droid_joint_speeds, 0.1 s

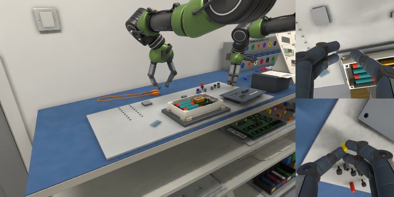R joints -10 -4 87 -26 -64 -111, 466 -167 40, -3 19 -98, -65 74 16, 0, tips 0 -7 145, 12 9 147, -12 3 144. L joints 9 6 86 37 -107 71, 476 217 104, 0 0 -100, -29 -96 0, 17, tips 0 18 146, 12 -16 147, -12 -17 146. Torso joints 803. Base. Camera -104 566 308, 84 -41 -36, -46 -89 -7

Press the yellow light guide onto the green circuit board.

[-0.06, -0.06, 0.42, 0.04, -0.34, -0.10, 1.00, 0.000, 0.000, 0.000, 0.000, 0.000, 0.000, 0.000, 0.000, 0.000, 0.00, 0.00, 0.00, 0.00, 0.00, 0.00, 0.86, 0.000, 0.000, 0.000, 0.000, 0.000, 0.000, 0.000, 0.000, 0.000, 0.000, 0.000, 0.000, 0.00]
